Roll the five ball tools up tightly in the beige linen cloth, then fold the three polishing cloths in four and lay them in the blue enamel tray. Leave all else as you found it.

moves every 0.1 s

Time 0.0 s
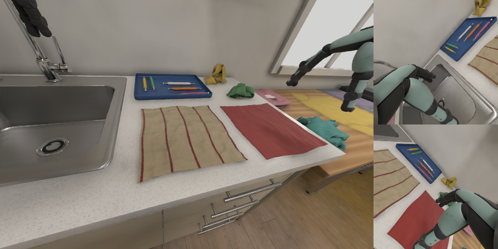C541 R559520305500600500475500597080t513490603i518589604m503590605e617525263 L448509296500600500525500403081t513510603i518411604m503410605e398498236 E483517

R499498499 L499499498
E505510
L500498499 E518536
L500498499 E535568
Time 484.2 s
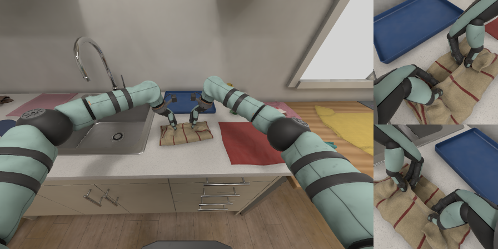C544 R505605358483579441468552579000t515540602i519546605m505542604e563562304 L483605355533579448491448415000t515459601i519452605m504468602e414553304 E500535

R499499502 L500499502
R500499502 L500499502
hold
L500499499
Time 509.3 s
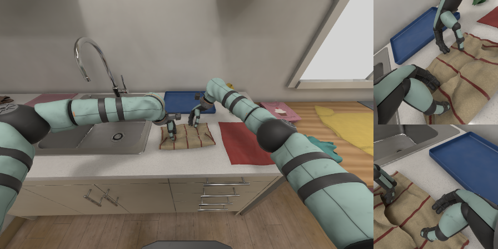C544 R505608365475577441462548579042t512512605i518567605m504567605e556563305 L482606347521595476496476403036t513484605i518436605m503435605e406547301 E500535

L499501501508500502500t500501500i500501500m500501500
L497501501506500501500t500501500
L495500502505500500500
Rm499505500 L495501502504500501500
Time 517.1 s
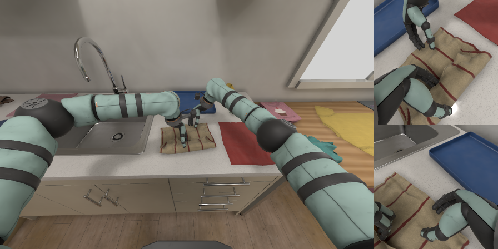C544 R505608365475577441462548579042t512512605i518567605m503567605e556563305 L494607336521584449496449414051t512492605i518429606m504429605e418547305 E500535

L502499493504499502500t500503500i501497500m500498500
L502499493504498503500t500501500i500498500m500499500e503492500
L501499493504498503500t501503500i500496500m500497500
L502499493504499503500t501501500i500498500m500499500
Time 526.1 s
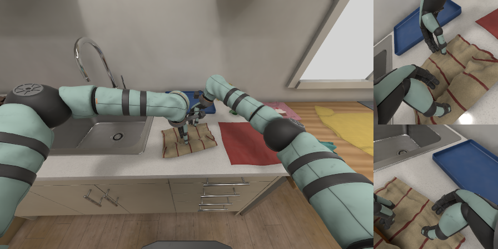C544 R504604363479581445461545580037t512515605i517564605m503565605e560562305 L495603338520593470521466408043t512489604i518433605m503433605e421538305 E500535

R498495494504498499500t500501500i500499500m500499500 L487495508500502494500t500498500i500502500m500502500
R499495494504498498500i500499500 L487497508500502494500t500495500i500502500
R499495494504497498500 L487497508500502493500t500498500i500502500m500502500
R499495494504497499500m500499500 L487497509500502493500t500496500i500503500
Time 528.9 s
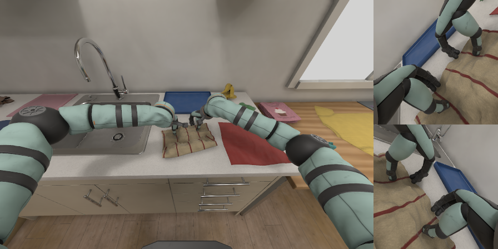C544 R507612367494600496447500585031t513517605i518561605m504561605e578572299 L483612360507600500495500400030t513482605i518439606m503439605e413551304 E500535

R500502499t500503500i500498500m500498500 L500502498t500498500i500503500m500502500
Rt500507499i500496500 Lt500494499i500505499
R501502498t501516496i500490498m500496499 L500502498t500488497i500509498m500504499
Rt502526491i499484495m500492498 L500501498t501480494i500514496m500507498
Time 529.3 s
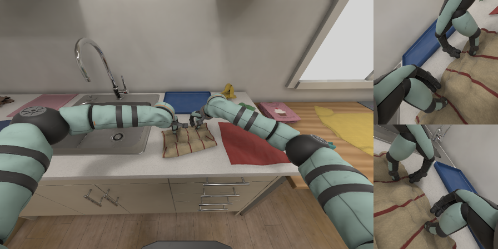C544 R507612367494600496447500585020t513524604i518556605m504558604e578572300 L483612360507600500495500400021t513477604i518444605m503442604e413551304 E500535

R501501498t503526489i499483493m500490497 L500501497t502476491i499516495m500508498
R501500497t502518492i500488495m500492498 Lt502479491i499514495m500508498
Ri500491497m500494499 L499499497t502486494i500510496m500507499
R501498497t502510496i500489496m500496500
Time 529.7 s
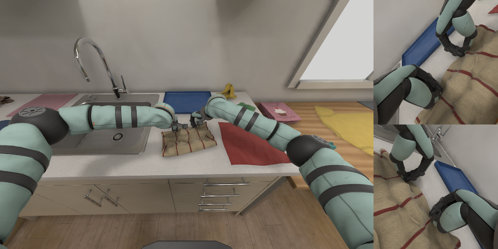C544 R508612366494600496447500585000t513542598i518547602m504548602e579572299 L483613358507600500495500400000t513459598i518454603m504452602e412551303 E500535

R501498497t502510496i499488496m500496500 L500498497t503489495i500512495m500504499
R501499498 L500498497t502490496i498512496m500503500
R501499498t503511495i499486495m500496499 L500499497t500511506i499497503m500499504
R501499498 Lt500508505i499496502m500496503
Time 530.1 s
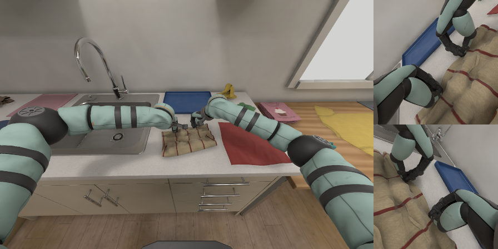C544 R508612365494600496447500585000t513543599i518545603m503546602e579572299 L483612358507600500495500400000t512463602i517453604m503454604e412551304 E500535

R501500498t503513494i499486494m500495499 L500500498t501498501i500503499m500499501
R501500498t503515492i498485493m500495498 L500500498t500500502i500503501m500502502
R501499498t503516492m501494498 L500500497t500499502i500502501
Ri498485493 Lt500499501i500504500m500503501
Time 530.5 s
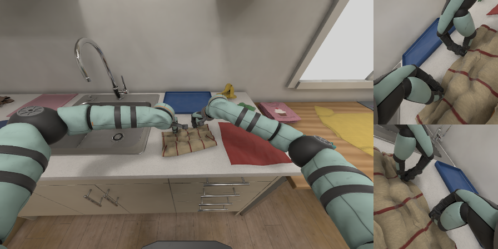C544 R508612365494600496447500585000t511543599i516545604m503545603e580573299 L483612358507600500495500400000t512464605i518454606m504456605e412551304 E500535

Rt505516491i500484492 Lt500495500i500506499m500504501
Ri500483491m500493497 Lm500504500
Rt504517490 Li500506498m500504500
R499497499i498485492 L499499499t501487495i499510496m500504498
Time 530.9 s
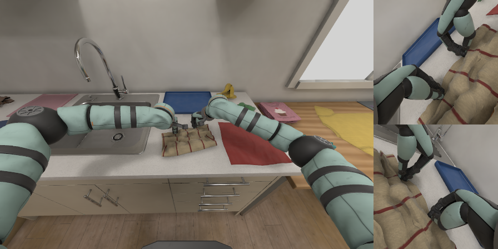C544 R509612365494600496447500585000t512544599i519542603m503544603e580573299 L483612357507600500495500400000t512464606i518457606m503460605e412551304 E500535

R500495499 L499497499t503474489i498517492m501507496
R500493499i498485493m501493497 L500494499t505464481i497523488m501510494
R499491498t502490505i501504502m501501502 L500492498t505466481
R499491498t502493505i501501502m501498502 L500492498
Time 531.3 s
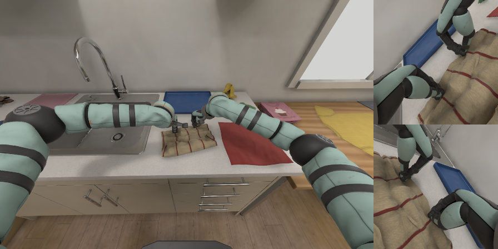C544 R508610364494600496447500585000t512542601i518545605m503544604e580571298 L483610357507600499495500400000t511459604i518459605m504460605e412550303 E500535

R500493498t501495504i500499501m500497501 L500492499t506470482
R500495499t501498502i499495500m500495500 Lt501503501i500499501m500498501
Rt501500502i499494499m500494500 Lt501505501
R500499499i499496499m500499499
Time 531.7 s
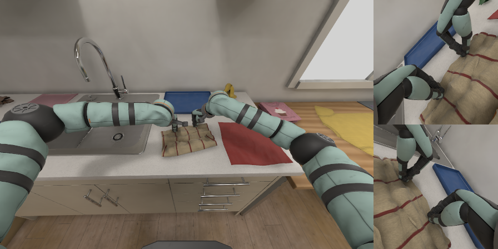C544 R508608365494600496447500585000t512540604i518545606m503541607e580570299 L483609357507600500495500400000t512462605i518456606m503459605e412549303 E500535

Rt501498501 Lm500499500
Rt501497500i500498499m500501499 Lt501492497i499508498m500502499
Lt501493497i499506498m500501499
Lt501498499i499503499m500499500
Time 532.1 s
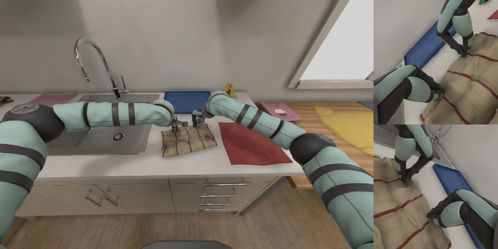C544 R508609364494600496447500585000t511538604i518543606m503542606e580570299 L483609357507600500495500400000t512462604i518458605m503460605e412549303 E500535

Rt501498500 Lt500501500i499500500m500498501
Rt501499500i500499500m500499500 Li500501500
Ri500499500 Lt500500499i500501500
Rt501500499m500499499 Lt500499499
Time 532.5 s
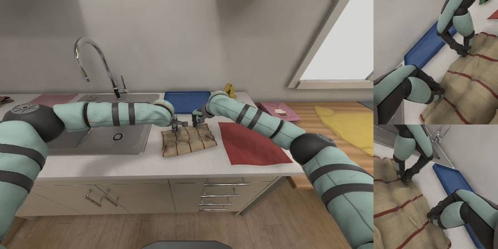C544 R508609365494600496447500585000t512538603i519543606m503542606e580570299 L483609357507600499495500400000t512463604i518457606m503459605e412549303 E500535

hold
Rt500501499i500497499 Lt500497499i500502499m499500500
hold
Rm500499500
Lt501498499
Lt501499499i500499500
Lm501499500
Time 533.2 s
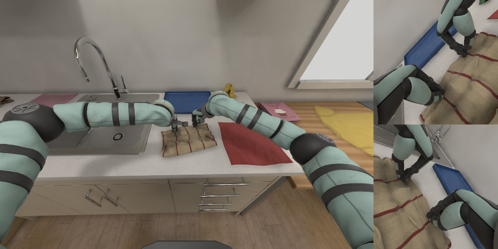C544 R508609365494600496447500585000t511539602i519543606m503542606e580570299 L483609357507600499495500400000t511465604i518459605m502459605e412549303 E500535

Lt500498499m501500500
Lt500496499i501500500
Rt500499500i500499500 Lt500497499i501499500
R500498498501500500500t500496501i500502501m500502500 Lt500501499i501495501m500498500
R500498498501499499500t500491501i501505500m499506500 L500498498501501501500t500505500i500493501m500495500
R500499498501499499500t500488501i501510501m500509501 Lt500509501i501488502m500491501
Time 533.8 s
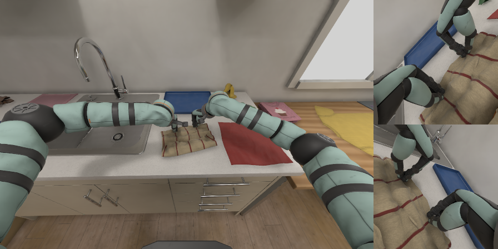C544 R509609364494600497446500584000t512535603i519544606m503544605e580570299 L483609357506600500494500400000t511466603i519458605m503457605e412549303 E500535

R499499498t500493501i500507500m501506500 L501499498501501501500t500506500i501493500m500495500
R499499498501500500500t500493501i499507500m501506500 L501499498t501507500i500491500m500493500
R499499498502499499500m501504499 L501499498501501501500t501503500i499495499m500497500
Rt501495501i499504500m500505500 Lt501505500i499493499m500494500
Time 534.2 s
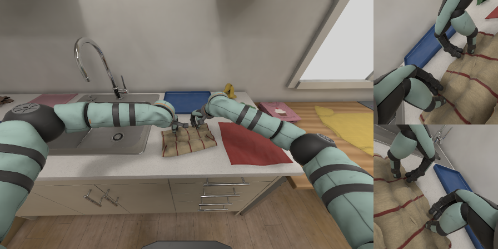C544 R508609364495600499445499584014t511526604i519553606m503552605e580571298 L483609357505600501493501400013t512474604i519449606m503449605e412549303 E500535

R500498498501499500500t501496500m500504500 L500498497500501501500i499495500
R500498497t501496500i499504499m500504500 L500498497500501501500t500505501i500495500m500495500
R500499498501500499500m500503500 L500499498501501501500t500504501i500496500m500496500
R500499498501500499500t500497500i499504499m500504500 L501499498t501504501i500496500m500496500
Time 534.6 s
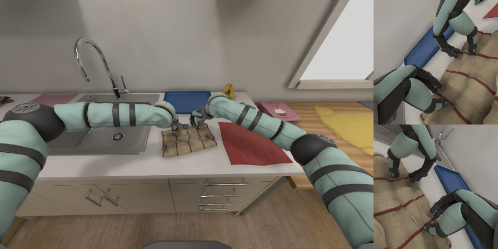C544 R508609364496600500445498583022t512522604i518557606m503556605e581571298 L483609356504600501492502400022t512478604i518443606m503444605e412549303 E500535

R499498498501499500500 L500499498501500501500t501502500
hold
L500498499
hold
hold
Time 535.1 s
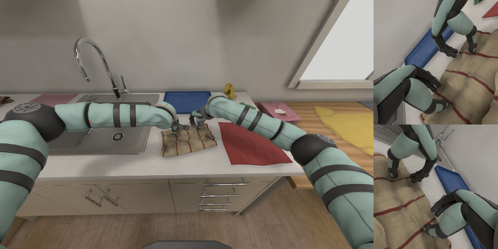C544 R508609364496600501444497583028t512519604i517560605m503559605e581571298 L483609356503600503491503400028t513481604i518440606m503441605e412549303 E500535

R500501498t501499500m500501500 L500501499t500501500m500499500
R500504498t501498500i500501500m500502500 L500504499t500502500i500499500m500498500
R500505498 L500505499
R500504498t500499500 L500504499t500501500
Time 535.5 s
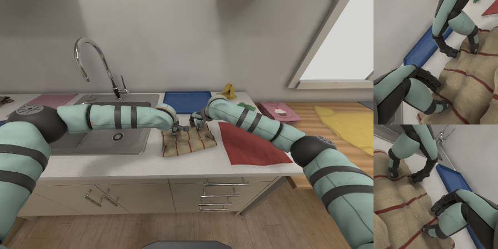C544 R508611363496600501444497583030t513518604i517561605m503561605e581572298 L483611356503600503491503400030t513482604i518439606m503439605e412550303 E500535

R500502498 L500503498
R500501499 L500501498
R500501499 L500501498
R500502499
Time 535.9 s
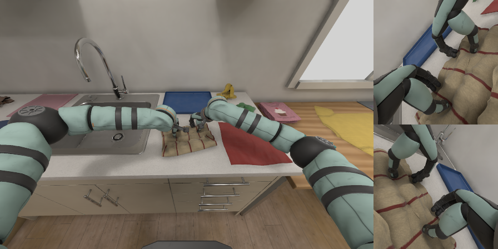C544 R508612364496600501444497583030t513518604i517561605m503561605e581573298 L483612356503600503492503400030t513481604i518439606m503439605e412551304 E500535

Rt500499500
L500501500
Lt500502501
Rt500501501i500498501m500498500 Lt500499501i500502500m500502500
Rt500504500i500498500 Lt500496500i499505499
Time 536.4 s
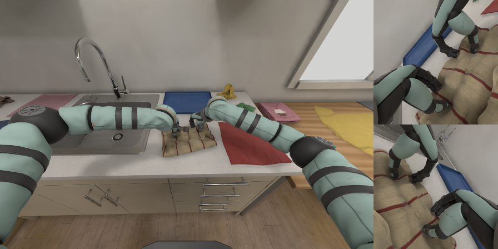C544 R508612364496600501444497583029t512519604i517560605m503560605e581573299 L483612357503600502491503400028t513481605i518440606m503440605e413551304 E500535

Rt501512498i500493499m500496499 Lt501490498i499508498m500504499
Rt502520495i500488497m500493498 L500502500t501490497i500508498m500504499
Rt502519495i500489497m500493498 Lt501492498
Rt501511497i500492498m500495499 Lt500494498i500504499m500503499
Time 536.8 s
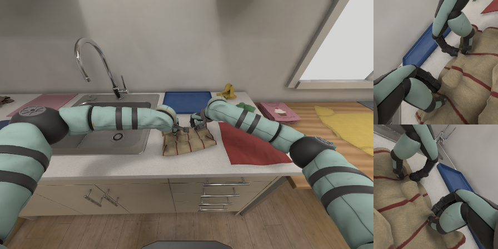C544 R508612364496600501444497583002t514537600i517549603m503553603e581573298 L483612356503600502491503400012t514472602i518449604m503444604e413551304 E500535

Rt500502500i500498500 Lt500496500m500502500
Rt499497502i500500501m500499502 Lt500498500i500501500
Rt499495502i500502501 Lt500501501i500500501
Lt500500501i500501501m500501501
Rt500495501i500502501m500501501 Lt500498500i500503500m500502501
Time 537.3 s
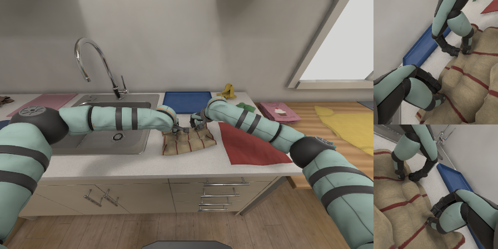C544 R508612364496600501444497583005t513533602i517550604m503551604e581573298 L483612356503600503491503400009t513469603i518450604m503446604e413551304 E500535

Rt499494502i500504501m500502501 Lt500495499i500504499m500503500
Ri500502501m500501501 Lt501491497i500507498m500505499
Rt499498502i500500501m500499501 Lt501490496i499507497m500505499
R501501499t500501500i500499500m500500501 Lt501488495i499509497m500505499
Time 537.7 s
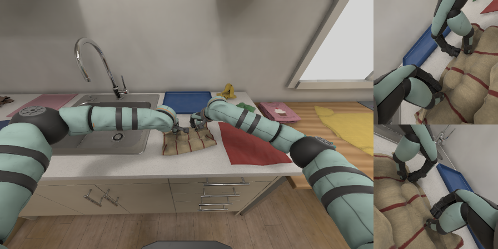C544 R508612364496600501444497583009t513530604i517552605m503552605e581573298 L483612356503600503491503400001t514465602i518454603m503450603e413551304 E500535

Rt501511497i500492498m500496499
Rt502518492i500487495m500493497 Lt501490496i500508497
Rt502517492 Lt501487494i500510496m500503499
Rt502516492i499489495m500494498 Lt502485494i500511496
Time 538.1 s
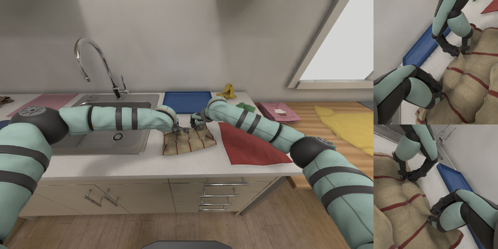C544 R508612363496600501444497583000t513537602i518547604m503547603e581573298 L483612356503600503491503400000t513465602i518454604m503454603e413551304 E500535

Rt502519491i498486494 Lt502482492i499513495m500504499
Rt503521489i498484493m501495498 Lt503478488i498516492m501505498
Rt504522488i499483492m501495498 Lt503476487i498518491m501505498
Rt504523488i501482492m500494498
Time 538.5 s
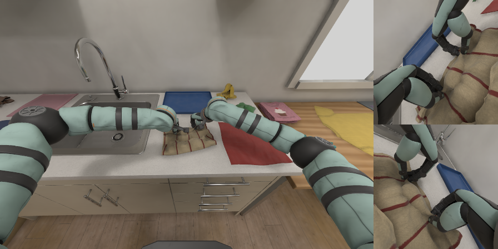C544 R508612363496600501444497583000t513537602i517548604m504545603e581573298 L483612356503600503492503400000t514464602i519454604m504456602e413551304 E500535

Lm500504498
Rt503522487m500494497 Lt503476487i498519491m500505498
Rt503523487i498481491m501494497
hold
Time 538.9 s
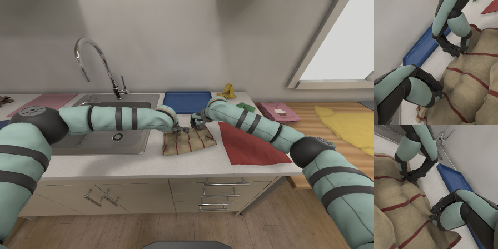C544 R508612364496600501444497583000t513539602i517548605m503544603e581573298 L483612357503600503492503400000t514464602i519454605m504457603e413551304 E500535

Lt503475486i498520490m500506497
Ri500480491
hold
R501499500m500493497 L500499499499499500500
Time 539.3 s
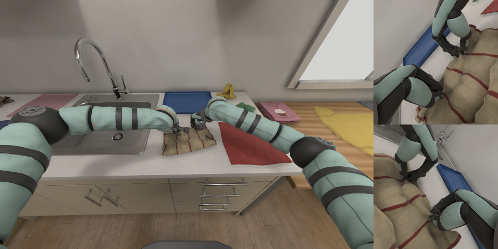C544 R508612364496600501444497583000t512539602i517548605m504545603e581573298 L483612357503600503491503400000t513464603i517455605m504457603e413551304 E500535

R500497499498500500500 L499496498499497499500
R500494498497500501500 L499493497498495497500
R500491497497500501500i500479490 L499491496498494497500
R500490496498501501500t505524486 L500491495499495498500
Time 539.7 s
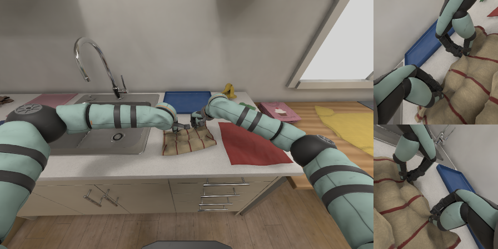C544 R508610362494600497444500583000t512538602i517548605m502544603e581572298 L483610355506600500499500400000t513464602i517454605m504457603e412549303 E500535

R500491496498502502500 L500491495500497498500
R500492495499502502500 L499492495500498498500
R500492495499502502500 L499492495500498498500
R500492495498502502500m502493496 L500492495500498498500
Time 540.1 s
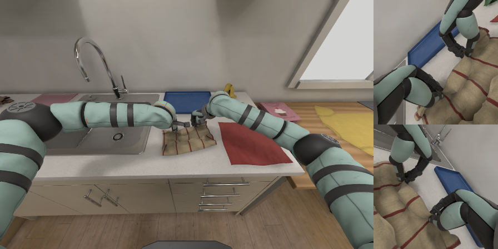C544 R508607361491599495447500585000t512538602i517548605m503544603e582570298 L483607353510600501503500400000t513464602i517455605m504457603e411548303 E500535

R500492495499502502500 L500492495500498498500
R500492494499502502500 L500492495500497497500
R500492494499502502500 L500492495500497497500
R499492494499502501500 L500492494500498498500
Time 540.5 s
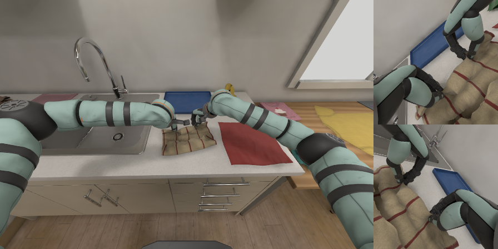C544 R508604359488599494450500586000t513538602i517548605m504544604e584569298 L483604352514599501507500400000t513464602i517455605m504457603e410546302 E500535

R500492493499502501500 L500492493
R500492493 L500492492500499499500
R500492492499501501500 L500492492500499499500
R501492492499501501500 L500492492500499499500
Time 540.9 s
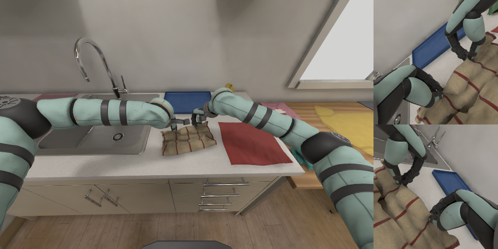C544 R507601356487599493451500587000t513538602i517548605m505544604e585568297 L483601349515599501508500400000t513464602i517454605m504457603e408544302 E500535

R501492492499501501500 L500493492500499499500
R500492492499501501500 L500493492500499499500
R500492492500501501500 L501492492500499499500
R501494494500501501500 L500493493500499499500
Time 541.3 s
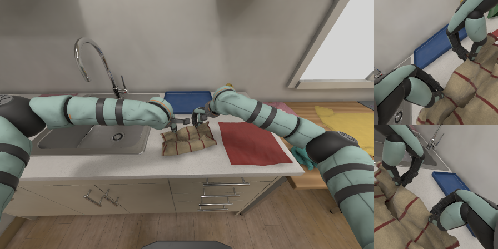C544 R508598353485599492453500588000t513538602i517548605m505544604e587566297 L484598346517599502510500400000t513464602i517454605m504457603e407542301 E500535

R500496496
hold
R500499499
hold
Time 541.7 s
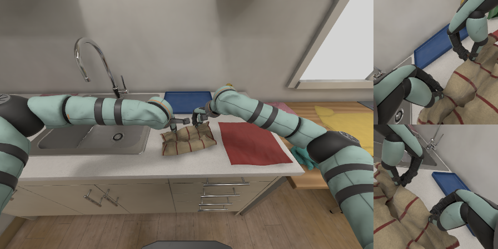C544 R508598353485598492453500588000t513538602i517548605m505544604e588566296 L484598345517598502510500401000t513464602i517454605m504457603e407542301 E500535

hold
R501497495 L501497495
R501496492500500501500 L502496492500500499500
R502495491 L502496491
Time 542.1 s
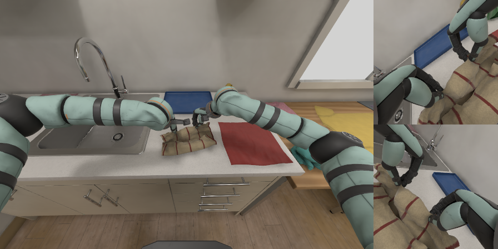C544 R508597351484598492453500588000t513538602i517548605m505544604e589566296 L484597343518598502510500401000t513464602i517454605m504457603e407541301 E500535

R503496491499500501500 L502496491501500499500
R502497491500500501500 L502496491
R502497491501500502500 L502497490502500499500
R502497490501500502500 L502498490
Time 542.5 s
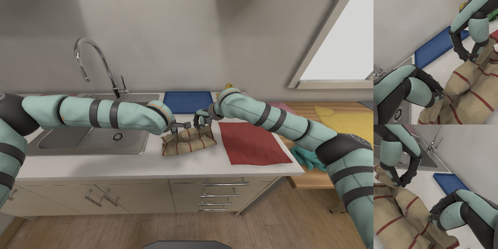C544 R509596347482598492453498588000t513538602i517548605m505544604e592566294 L485596340519598504510502401000t513464602i517454605m504457603e406541300 E500535

R502498490501500502500 L502498490502500500500
R502498490502500501500 L502498490502500500500
R502499490502500501500 L502499490502500500500
R502500491502500501500 L502500490502500501500
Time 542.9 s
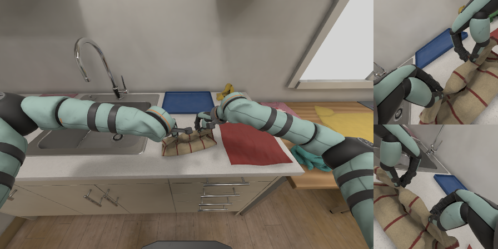C544 R510596343480598495453495588000t513538602i517548605m505544604e595567292 L486596336519598507510505401000t513464602i517454605m504457603e407540301 E500535

R502500491502500500500 L502500491502500501500
R502501490502500500500 L502501491503500501500
R502502490503500501500 L502502490503500501500
R501502490503500501500 L502502490503500501500
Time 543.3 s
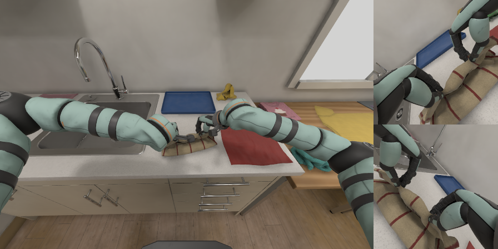C544 R511597340479598499454490588000t513538602i517548605m505544604e598568290 L487597332518598511510510401000t513464602i517454605m504457603e408540301 E500535

R501502491503500501500 L501502491503500501500
R502503492503500501500 L502503491503500501500
R502504492503500501500 L502504492503500501500
R502504492503500501500 L502504492503500501500
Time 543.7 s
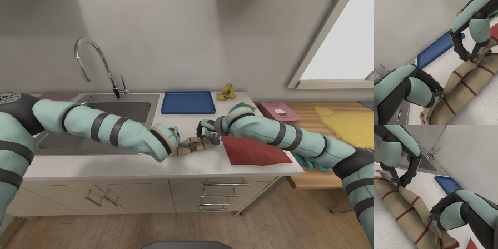C544 R512599337477597504454486587000t513538602i517548605m505544604e601571287 L487599329516597516510514402000t513464602i517454605m504457603e410541302 E500535

R502503492504500501500 L502504492503500501500
R501504492503500501500 L502504493503500501500
R501505493502499501500 L501505493503500501500
R502505494502499501500 L501505493502500501500
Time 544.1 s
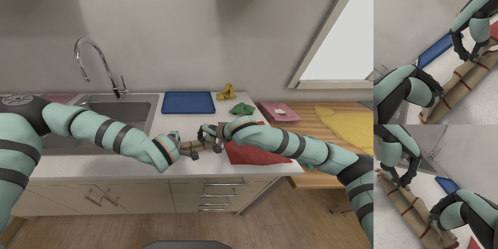C544 R512602334476597508454481587000t513538602i517548605m505544604e603574284 L488602327515597520510519402000t513464602i517454605m504457603e413543303 E500535

R501504495502500500500 L501504494502500501500
R500503496502500500500 L501503496
R500503496502500501500 L500503497502500500500
R501502497 L500502497e503501501
